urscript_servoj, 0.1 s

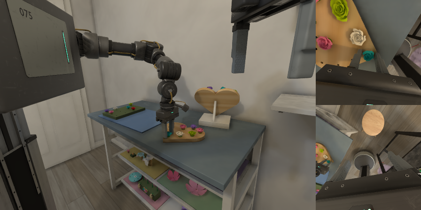R joints 126 22 -125 88 -72 34 152, 574 -234 336, 0 0 -100, 0 -100 0, 110. L joints 86 24 -112 103 -67 -9 123, 473 180 36, 0 0 -100, -70 -71 0, 38. Torso joints 768. Camera 411 -453 345, 3 97 -26, 100 -4 -5
servoj([2.2016, 0.3767, -2.1756, 1.5342, -1.2512, 0.5925, 2.6449]) # right
rq_move(0) # right
servoj([1.4930, 0.4213, -1.9572, 1.8009, -1.1780, -0.1617, 2.1543]) # left
rq_move(167) # left
set_torso([0.768])

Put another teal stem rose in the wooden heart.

servoj([1.5081, 0.4250, -1.9488, 1.8165, -1.1913, -0.1511, 2.1666]) # left
